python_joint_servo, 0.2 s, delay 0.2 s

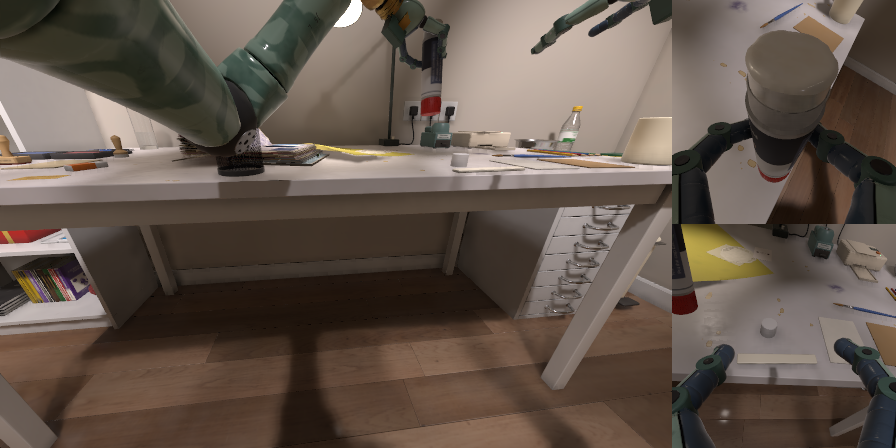R joints 80 20 -49 107 37 -66 106, 538 49 923, 75 57 -33, 65 -71 27, 55, tips 0 -33 96, 0 33 97. L joints 70 45 -19 104 -118 79 -69, 549 209 928, 78 -37 -51, -31 -93 20, 24, tips 0 16 95, 0 -19 93. Torso joints 162. Head 39 23. Camera 115 59 827, 72 58 -39, 63 -78 0
right.servo_j([1.397, 0.345, -0.852, 1.864, 0.642, -1.148, 1.846])
right.gripper.move(0.055)
right.move_thumb(0.000, -0.033, 0.096)
right.move_index(0.000, 0.033, 0.097)
left.servo_j([1.217, 0.788, -0.332, 1.819, -2.055, 1.373, -1.209])
left.gripper.move(0.024)
left.move_thumb(0.000, 0.016, 0.095)
left.move_index(0.000, -0.019, 0.093)
torso.move(0.162)
head.move(0.676, 0.400)

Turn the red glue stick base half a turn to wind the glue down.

right.servo_j([1.440, 0.203, -0.844, 1.691, 0.587, -1.228, 2.038])
right.gripper.move(0.056)
right.move_thumb(0.000, -0.034, 0.096)
left.servo_j([1.236, 0.813, -0.372, 1.824, -2.125, 1.352, -1.299])
left.gripper.move(0.009)
left.move_thumb(0.000, -0.018, 0.069)
left.move_index(0.000, 0.025, 0.049)
